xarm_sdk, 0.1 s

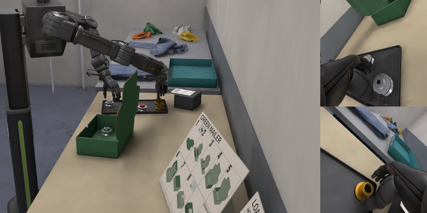R 611 -47 47, 0 0 -100, 43 90 0, 53, tips 13 7 104, 18 72 106, 3 72 106, -11 72 102, -23 74 92. L 356 10 46, 0 0 -100, -42 91 0, 66, tips 13 0 104, 18 -79 105, 3 -79 106, -11 -80 102, -23 -79 90. Base. Camera -163 -1998 787, 35 87 -36, 93 -37 2
right.set_servo_cartesian([611.1, -46.9, 47.2, 179.9, -0.2, 154.6])
right.set_gripper_position(555)
right.move_thumb(12.8, 6.7, 104.5)
right.move_index(17.8, 71.8, 105.6)
right.move_middle(3.2, 71.9, 105.6)
right.move_ring(-10.9, 72.1, 102.4)
right.move_little(-23.0, 74.3, 91.6)
left.set_servo_cartesian([356.3, 10.5, 45.8, -179.9, -0.3, -154.9])
left.set_gripper_position(700)
left.move_thumb(12.9, 0.0, 104.5)
left.move_index(18.0, -78.9, 105.4)
left.move_middle(3.0, -79.0, 105.6)
left.move_ring(-10.6, -79.5, 101.9)
left.move_little(-22.5, -78.9, 90.2)
base.move(0.0, 0.0, 0.0)

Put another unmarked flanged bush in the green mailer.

right.set_servo_cartesian([611.3, -45.9, 25.4, 179.9, 0.0, 154.5])
right.set_gripper_position(558)
right.move_thumb(12.8, 6.4, 104.5)
right.move_index(17.8, 72.0, 105.6)
right.move_middle(3.2, 72.0, 105.6)
right.move_ring(-10.8, 72.2, 102.4)
left.set_servo_cartesian([355.0, 10.6, 23.9, -179.8, -0.2, -154.8])
left.move_thumb(12.9, 0.1, 104.5)
left.move_index(18.0, -79.0, 105.3)
left.move_middle(3.0, -79.1, 105.6)
left.move_ring(-10.5, -79.1, 101.9)
left.move_little(-22.8, -80.3, 89.6)
base.move(-0.1, 0.0, 0.0)
